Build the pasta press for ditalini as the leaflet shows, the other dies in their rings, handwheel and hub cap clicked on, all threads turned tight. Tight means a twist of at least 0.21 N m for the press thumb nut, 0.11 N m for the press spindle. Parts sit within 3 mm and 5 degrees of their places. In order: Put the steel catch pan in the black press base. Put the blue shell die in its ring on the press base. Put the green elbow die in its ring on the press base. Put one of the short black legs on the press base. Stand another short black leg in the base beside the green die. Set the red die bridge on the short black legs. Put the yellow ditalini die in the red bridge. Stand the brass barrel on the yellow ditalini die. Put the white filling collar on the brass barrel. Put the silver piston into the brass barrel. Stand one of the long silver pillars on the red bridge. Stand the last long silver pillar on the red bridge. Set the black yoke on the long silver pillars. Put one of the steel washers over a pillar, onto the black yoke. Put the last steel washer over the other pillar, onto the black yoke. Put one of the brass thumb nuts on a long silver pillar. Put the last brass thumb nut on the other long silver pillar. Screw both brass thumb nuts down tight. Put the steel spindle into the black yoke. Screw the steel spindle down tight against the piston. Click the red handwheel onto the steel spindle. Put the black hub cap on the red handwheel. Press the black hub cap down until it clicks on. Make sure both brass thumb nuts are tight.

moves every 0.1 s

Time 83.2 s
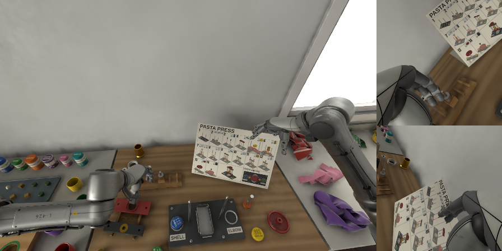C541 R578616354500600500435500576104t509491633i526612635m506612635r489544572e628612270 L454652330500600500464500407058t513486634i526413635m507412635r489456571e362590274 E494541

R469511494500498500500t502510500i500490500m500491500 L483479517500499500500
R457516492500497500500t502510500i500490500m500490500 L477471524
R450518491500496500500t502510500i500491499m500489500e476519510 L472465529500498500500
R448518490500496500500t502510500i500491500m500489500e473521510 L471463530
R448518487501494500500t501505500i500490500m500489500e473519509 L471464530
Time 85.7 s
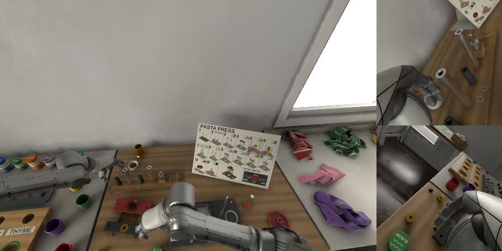C541 R469673293500600500402501480059t512513634i526589636m507589635r489544571e573643273 L407677358500600500436500423058t513486634i526413635m507412635r489456571e358576275 E494541

R498538470500487501500
R501530478499490500500
R502519486499493500500
R502509493
hold
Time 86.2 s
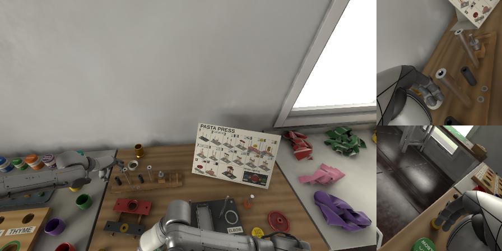C541 R468687283500600500407500464059t512513634i526589636m507589635r489544571e574643270 L407677358500600500436500423058t513486634i526413635m507412635r489456571e358576275 E494541

R501499499
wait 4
R502500500 L502498499
hold
L502499499
hold
hold
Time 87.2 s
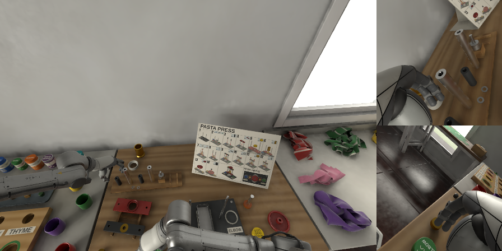C541 R469687283500600500406500465059t512513634i526589636m507589635r489544571e574643270 L407677358500600500436500423058t513486634i526413635m507412635r489456571e358576275 E494541

R501504499
R501510499501500500500
R501517499
R501520499
R501518499
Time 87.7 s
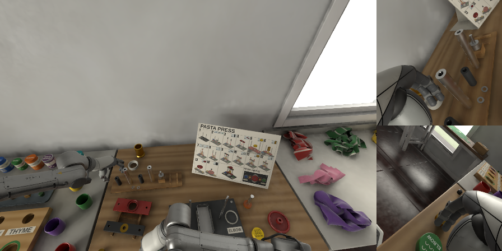C541 R469694283500600500407501464059t512513634i526589636m507589635r489544571e574644269 L407677358500600500436500423058t513486634i526413635m507412635r489456571e358576275 E494541

R501513499t500502500i500498500m500498500
R501508499t501505500i500495500m500495500
R501504499
Rt501504500i500495500m500495500
R501500500t501504500i500495500m500495500
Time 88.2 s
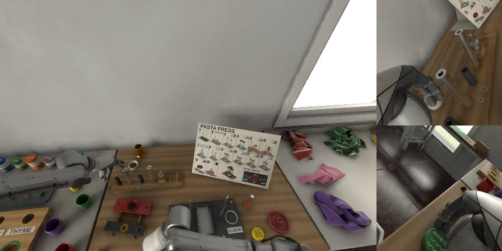C541 R469698283500600500407500465050t513518634i526584636m507584635r489544571e574644268 L407677358500600500436500423058t513486634i526413635m507412635r489456571e358576275 E494541

Ri500495500m500495500
Rt501503500i500495500m500495500
Rt500499500i500495500m501500500
Ri500494500m500501500
Rt500508499i499497499m500496499r500500499
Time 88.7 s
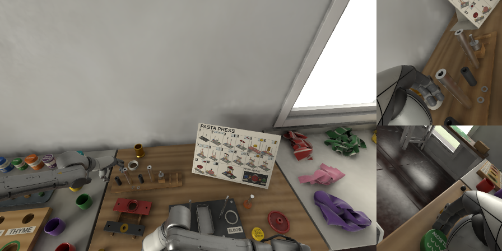C541 R469699283500600500406500465044t513518634i526577636m507581635r489544571e574644268 L407677358500600500436500423058t513486634i526413635m507412635r489456571e359576275 E494541

Rt501518497i499495498m499492498r500500497 Lt500503501i499496501m499506498
Rt502525495i499492498m500489497 Lt498510502i496488502m499522488
Rt502522495i499490498r500500497 Lt497518500i494481500m499536469
Rt501521496i499488498m500489497r500500497 Lt497519498i493481498m500533453
Rt501521496r500500497 Lt498514497i494488497m501518460
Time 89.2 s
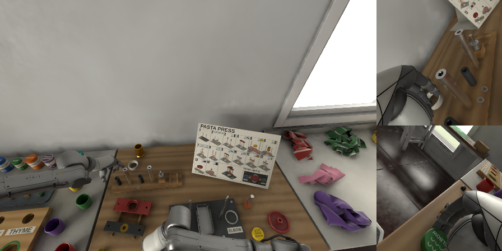C541 R469699283500600500406500465040t514522634i526578635m507579635r489544567e574644268 L407677358500600500436500423066t510503634i520393636m506448603r489456571e358576275 E494541

Rt501521496r500500497 Lm501505481
Rt501522495r500501497 Lm501501494
Rt502522495r500501497 Lt500501500m500500497
Rt502522495r500501497
Rt502522495r500501497
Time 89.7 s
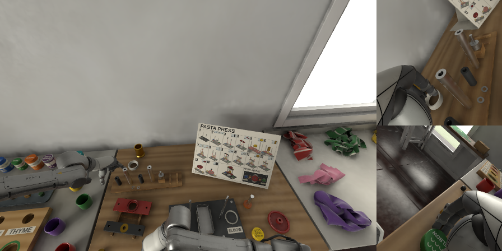C541 R469699283500600500406500465040t514521634i526577636m507578635r489545562e574644268 L407677358500600500436500423071t509510633i516392636m507453581r489456571e358576275 E494541

R501498499t502522495 Lt501495501i500499500
R501492499t502522495r499501499 Lt501491501i500502500
R502484499t502522495 Lt502489501i500506500
R508477497500502501500t502522495e508500495 Lt502489500i500509499
R518474494500506500500t502522495 Lt502490500i500510499
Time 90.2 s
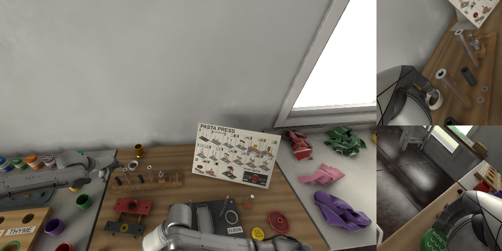C541 R470693283500600500406500466040t514521634i526577636m507578635r488546560e576644267 L407677358500600500436500423056t511498634i516399636m506453580r489456571e359576275 E494541

R533481490500512500500t502522495 Lt502490500i500510500
R546490488500516500500t502522495 Lt502489500i500510500
R553495490500518500500t502522495 Lt502489500i500510500
R554496494500519500500t502522495 Lt502490500i500511500
R554496500500519499500t502522495 Lt502491500i500511500
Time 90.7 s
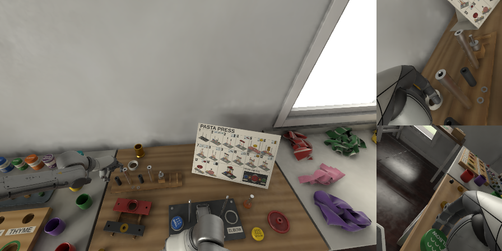C541 R492686279499600500400499494040t514521634i526577636m507578635r488546560e596642247 L407677358500600500436500423032t513482634i516415635m506453580r489456571e358576275 E494541

R554496504500518499500t502522495e538483459 Lt501493500i500505500
R553496507500518500500t502522495 Lt501495500i500504500
R553496509501519500500t502522495 Lt500500501i500504500
R552496512501519499500t502522495 Lt500499500
R550498515500519499500t502522495 Lt500496499i500505499m500500499
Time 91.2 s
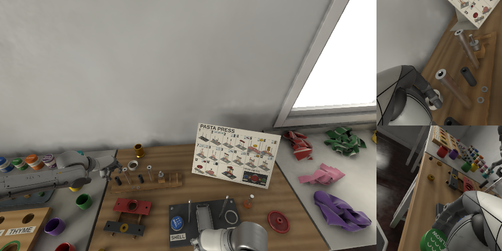C541 R520684283499600500404499528040t514521634i526577636m507578635r488546560e615630227 L407677359500600500436500423021t514476634i517423635m506453580r489456571e358576275 E494541

R547500519500519499500t502522495 Lt500498500i499501500m500499500
R544501523500519499500t502522495 Lt500495499i500505499
R542502527500519500500t502522495 Lt501489498i501511498m500500497r500500497
R540503530501518500500t502522495e502495489 Lt500501500i500499500m500500501r500501500
R539504532501518499500t502522495 Lm500500501r500500501
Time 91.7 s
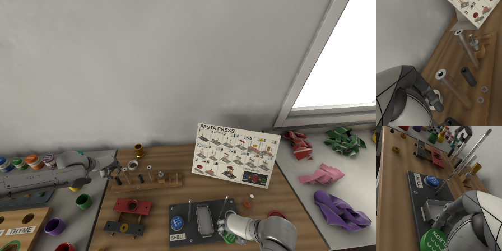C541 R543685296499600499419500559040t514521634i526577636m507578635r488546560e622623218 L407677359500600500436500423008t516467633i517431634m507453578r489457570e358576275 E494541

R535505533501517499500t502522495
R521509535501508499500t502522495
R506512535501499499500t502522495
R496511529500494500500t502522495
R492509519500493500500t502522495
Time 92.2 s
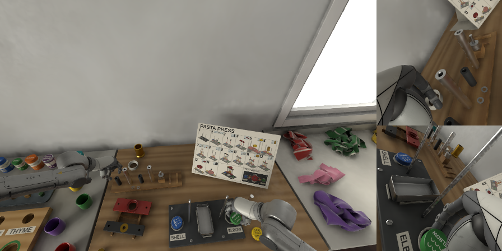C541 R552690314500600500425500566040t514521634i526577636m507578635r488546560e622625229 L407677359500600500436500423019t515474634i517425635m507453580r489456572e358576275 E494541

R495504509t502522495
R498500502501498500500t502522495
Rt502522495
Rt502522495
Rt502522495
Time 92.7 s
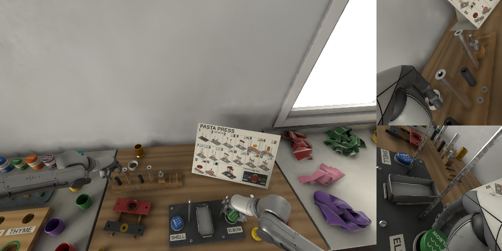C541 R550691316500600500422500563040t514521634i526577636m507578635r488546560e622625233 L407677358500600500436500423019t515474634i517425635m507453580r489456572e358576275 E494541

Rt502522495
Rt502522495 L500499500
R500500499t502522495 L500499500
Rt502522495
Rt502522495
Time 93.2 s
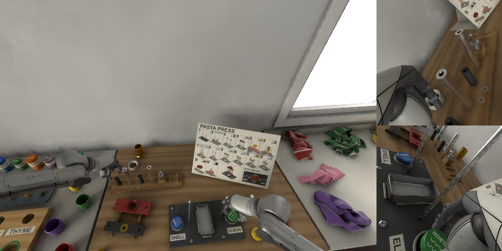C541 R550691316500600500422500563040t514521634i526577636m507578635r488546560e622625233 L407677359500600500436500423019t515474634i517425635m507453580r489456572e358576276 E494541

Rt502522495
Rt502522495
R500501499t502522495
R500502499t502522495
R499504500t502522495
R499507500t502522495
R500507500500501500500t502522495
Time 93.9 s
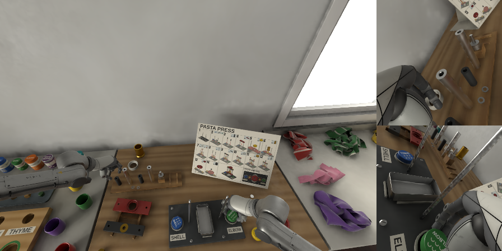C541 R550693316500600500422500563040t514521634i526577636m507578635r488546560e621626233 L407677359500600500436500423019t515474634i517425635m507453580r489456572e358576276 E494541

R500505499t502522495
R500503499t502522495
Rt502522495
Rt502522495
Rt502522495
Rt502522495
Rt501511498i499495499m500495499
Rt500501500i500500501m500499500
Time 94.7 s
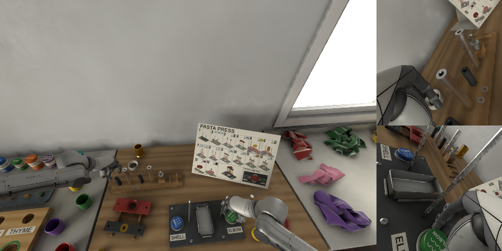C541 R550695316500600500423500564040t514521634i526577636m507578635r488546560e620627233 L407677359500600500436500423019t515474634i517425635m507453580r489456572e358576276 E494541

R501499499t500499500i500501500m500501500
hold
Rt500500499i500501499m500501500
Ri500501500m500501500
Rt499496500i500505500m500505500
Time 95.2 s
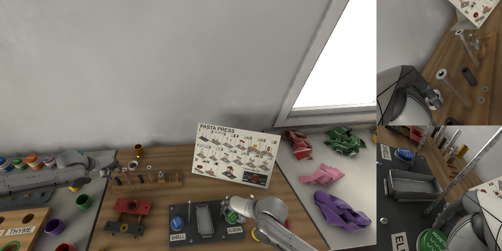C541 R550695316500600500423500564045t513519634i526579635m507580635r488546560e621627232 L407677359500600500436500423019t515474634i517425635m507453580r489456572e358576276 E494541

Rt499493500i500509500m500510500r500498505
Rt499494501i499508500m500508500r501499506
Rt500498500m500503500r501499506
Rr500499506
R500493499 L500504499
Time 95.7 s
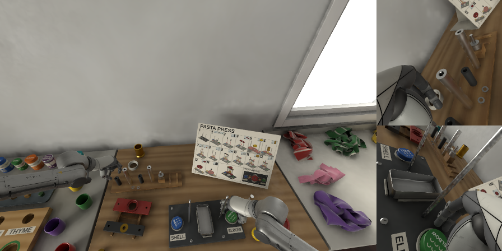C541 R550695316500600500423500564059t512513634i525588636m507588635r489544568e621627232 L407677359500600500436500423019t515474634i517425635m507453580r489456572e358576276 E494541

R500484499r500499503 L500511499
R500485500 L500516499500499500500
R500493499r500500501 L500518499
R500498499 L500515499
L501510498
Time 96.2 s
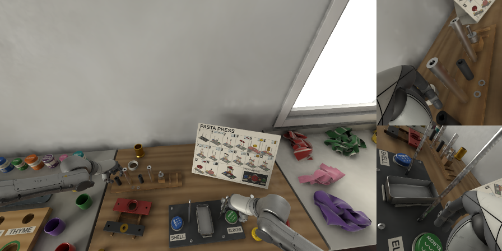C541 R550690316500600500423500564058t513514634i525588636m507588635r489543571e622625233 L407685359501600499437500422019t515474634i517425635m507453580r489456572e361582277 E494541

L500505499t501496500i500503500
L501503499t501495500
Li500504500
Lt501497500i500504500
Lt500497500
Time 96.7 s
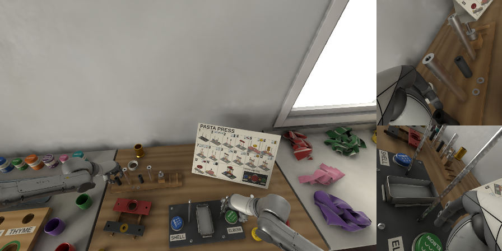C541 R550690316500600500423500564058t513514634i525588636m507588635r489544571e622625233 L407687359500600500437500422011t515469634i517429635m507453580r489456572e361583277 E494541

Li499504500
Lt501497500i500504500
Lt500497500i500504500
Lt500499500i500502500
Lt501489497i502511497m500500498r500500498
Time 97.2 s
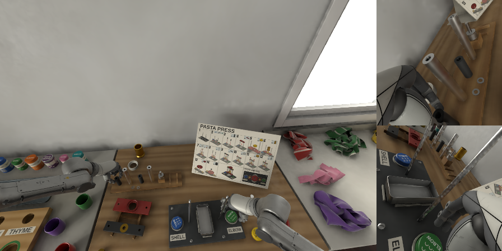C541 R550690316500600500423500564058t513514634i525588636m507588635r489544571e622625233 L407687359500600500437500422008t516467634i517432636m507453580r489456572e361583277 E494541

Lt502480493i503520493m500500496r500500497
L500499498t502476491i504523490r500500497
Lt502477491m500500497r500500497
Lt502477492i504523491m500500497r500500497
Lt501485496i502514496m500500497r500500497
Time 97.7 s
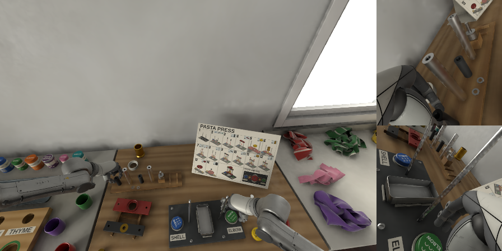C541 R550690316500600500423500564058t513514634i525588636m507588635r489544571e622625233 L406687359500600500437500422005t516464634i518434635m507453574r489456567e361583276 E494541

Lt501489497i501511497m500500497r500500497
Lt501489497m500500497r500499497
Lt501489497m500500497r500499497
Lt501489497m500500497r500499497
Lt501488496m500500497
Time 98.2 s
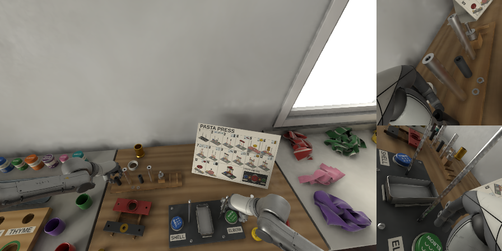C541 R550690316500600500423500564058t513514634i525588636m507588635r489544571e622625233 L406687359500600500437500422006t516465634i517433635m507453570r489455562e361583276 E494541

hold
Lt501488496m500499498r500499499
hold
R501497500 L501498499
R503492503 L501494499
R507483508500501500500 L500487499
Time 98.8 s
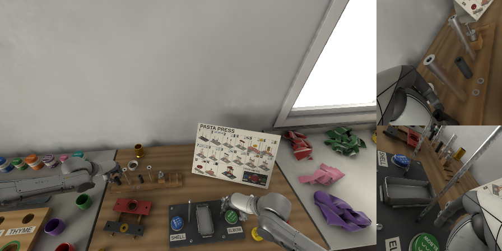C541 R551688317500600500423500564058t513514634i525588636m507588635r489544571e623625233 L407686359500600500437500422006t516465634i517433635m507452567r489454561e361583276 E494541

R512471514500502500500 L500478499
R515461519500502500500 L501469498t501488497r500499500
R518455522500503500500 L504462496500502500500t501485496i502515495
R519453524500503500500 L507458492500505500500t502482494i503518494
R519453524500503500500e517478524 L513458483500510500500t502479492i503521492
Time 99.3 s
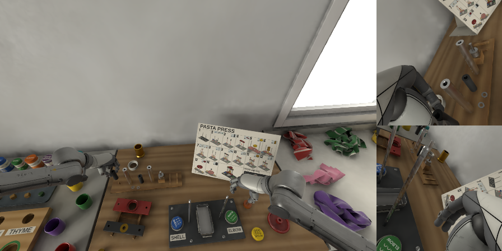C541 R559666329500600500426500567058t513514634i525588636m507588635r489544571e632615243 L408668356500600500433500426005t516464634i517434635m507452567r489453561e356572274 E494541

R518453524500503500500 L521459476500515500500t503477491i504523491
R518453523500503500500 L527462473499517500500t503474490i505526489
R518453523500503500500 L532465473499518500500t503475490
R518453524500503500500 L537469476499518500500t503475490
R518453524500503500500 L541472478499518499500t503475490e506482514
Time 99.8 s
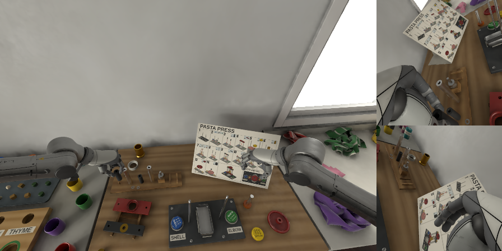C541 R569641342500600500430500571058t513514634i525588636m507588635r489544571e641601255 L424649344499600501414500450004t516463633i517434635m507452567r489453561e353555273 E494541

R518453524500503500500 L544474480499517499500t503475490e508484518
R518453523500503500500 L547475481499517500500t503475490
R517455522500503500500 L547477482499517500500t503475490
R515459520 L548477481499517499500t503475490
R511471514500502500500 L548479480500517499500t503475490
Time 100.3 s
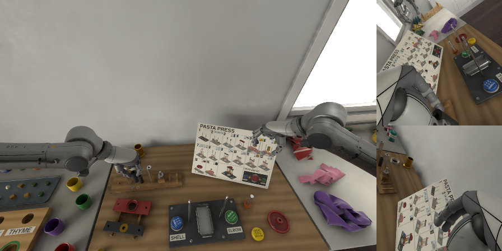C541 R578618354500600500433500575058t513514634i525588636m507588635r489544571e646584265 L448637334500600500402500479004t516463633i517434635m507452567r489453561e358549282 E494541

R507482507 L547481479500517500500t502476490i504525489
R503491502 L547484478499517500500t502479492i504522491r500500499
L548486477499517499500t502480493e527498533
L549489477500517499500t500490497i498509497
L549492478500517500500t498510504i496489504m500500503r500501503
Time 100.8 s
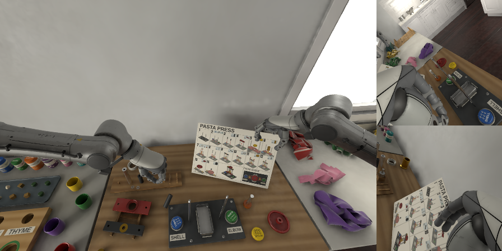C541 R579615355500600500434500575058t513514634i525588636m507588635r489544571e646581267 L474629322500600500401500511000t518455632i519444632m507452567r489453560e370548298 E494541

L549494478500516500500t499506503i497492503m500501513r500503512
L548494478500516499500t499502502i499497502r500503511
L546495478500516499500t500497501i500502501
L533496484500512500500t500496500i500503500
L515498491t501495500i501504500
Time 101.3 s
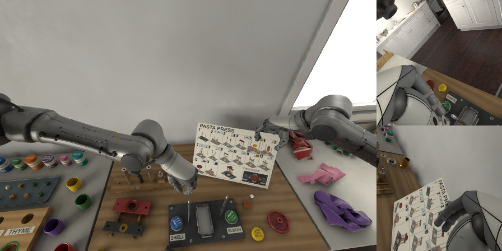C541 R579615355500600500434500575058t513514634i525588636m507588635r489544571e645581266 L496627313499600500407499536000t517458634i517440635m507453580r489456571e389551314 E494541

Lt501496500i501505500
hold
L497499499t500495498i500505498
Lt502483494i503517494m500500497r500500498
Lt501486495i502513495r500500497
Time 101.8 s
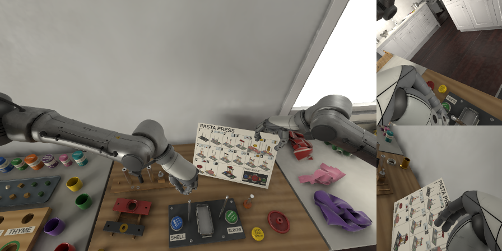C541 R579615355500600500434500575058t513514634i525588636m507588635r489544571e646581267 L496627313500600500407500536000t518454634i519443636m507453579r489456570e390551314 E494541

Lt500495499i500505499m500500496r500500497
Lt501496499i500504499m500500497r500500497
Lt501496498m500500497r500500497
Lt501496499i501504499m500500497r500499497
Lt501496498m500500499r500499499
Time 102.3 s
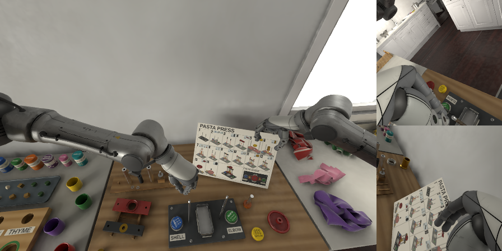C541 R579615355500600500434500575058t513514634i525588636m507588635r489544571e646581267 L496627313500600500407500535000t517456635i518443636m507453574r489456565e390551314 E494541

Li500504498
Lm500500501r500500501
hold
E505509
Li501504499m500500499 E519532
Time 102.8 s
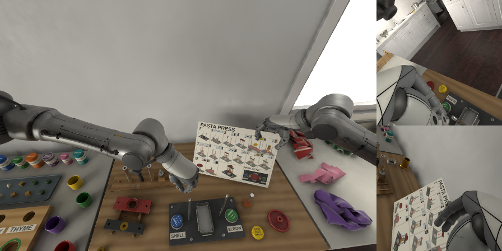C542 R580614355500600500435500576058t513514634i525588636m507588635r489544571e646581265 L497626313500600500407500536000t518455634i518443636m507453574r489456566e391551316 E494542

Lr500500499 E537562
E550584
E551586
E539565
hold
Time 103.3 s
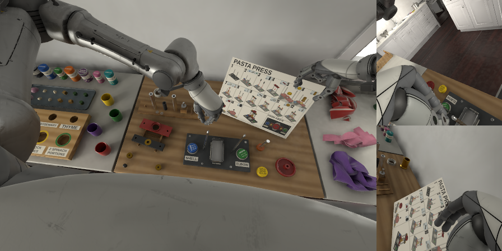C564 R606607339500600500453500589058t513514634i525588636m507588635r489544571e651574237 L516620317500600500417500556000t518455634i518443636m507453573r489456565e413544343 E507564

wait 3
Lt501497499i501503499
hold
Li500503499
L498500500500498500500t500499499i500501500m500500501r500500501
L496501503500496500500t499509500i499491501m500500503r500501503
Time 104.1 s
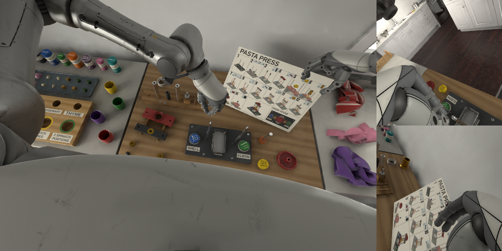C566 R608607338500600500455500589058t513514634i525588636m507588635r489544571e651573235 L517619318500600500418500557000t518456634i518442636m507453574r489456565e415543346 E509566

L493503507500492500500t497518500i498482500m500500506r500501505
L490504513500487500500t497519500i498481500m500500506r500501505
L487505516500483500500i499488499
L485506519500481499500i499496500
L483508520501481499500t500501500
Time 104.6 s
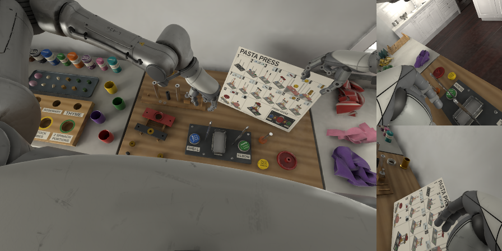C566 R608607338500600500455500589058t513514634i525588636m507588635r489544571e651573235 L512622325500600500406500535021t514475634i517423636m507453580r489457571e405548342 E509566

L480508521501481500500
L478508521500481500500
L476508522500481500500
L474509523501481500500
L473509522501481500500
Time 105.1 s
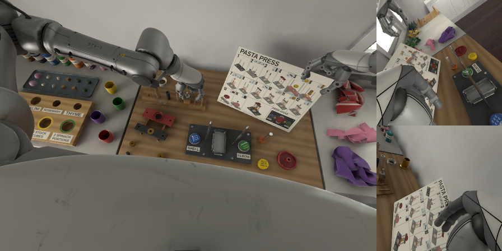C566 R608607338500600500455500589058t513514634i525588636m507588635r489544571e651573235 L501626338500600500400500500021t514475634i516423636m507453580r489457571e390555333 E509566

L472509520501481500500t500499500
L472508519501481500500
L472509517500481500500
L472509515500481500500
L472509512501481500500
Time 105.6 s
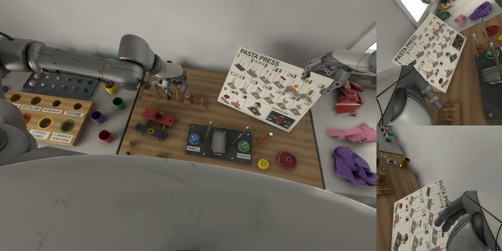C566 R608607338500600500455500589058t513514634i525588636m507588635r489544571e651573235 L486631348500600499406500465020t514474634i516423636m507453580r489457571e378562322 E509566

L472508510501481500500
L472508509501481500500
L472509508500481500500
L474511506500482500500
R499499499 L475512504501481500500e490511483
